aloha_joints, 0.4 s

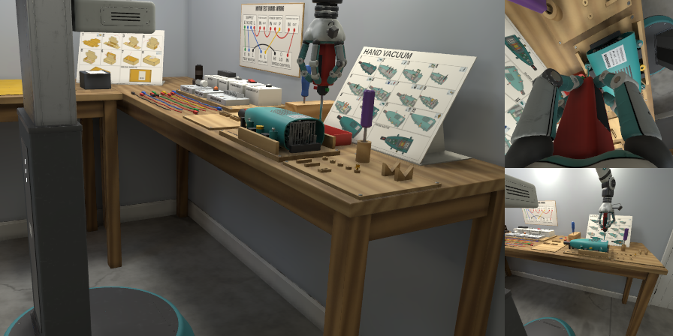R joints 35 42 93 0 44 -137, 533 -334 1044, 1 0 -100, -20 98 0, 39, tips 0 -28 145, 24 -9 146, 19 21 145, -13 22 145, -27 -8 145. Torso joints 856. Base. Camera -278 -1450 1179, 47 84 -27, 88 -47 4
[0.616, 0.737, 1.630, 0.003, 0.766, -2.385, 0.24, 0.000, -0.028, 0.145, 0.024, -0.009, 0.146, 0.019, 0.021, 0.145, -0.013, 0.022, 0.145, -0.027, -0.008, 0.145, 0.856, 0.000, 0.000, 0.000]

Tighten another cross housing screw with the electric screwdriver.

[0.615, 0.728, 1.638, -0.005, 0.762, -2.434, 0.15, 0.000, 0.014, 0.111, -0.024, 0.005, 0.099, -0.016, -0.012, 0.107, 0.005, -0.024, 0.100, 0.026, 0.000, 0.091, 0.856, 0.000, 0.000, 0.000]
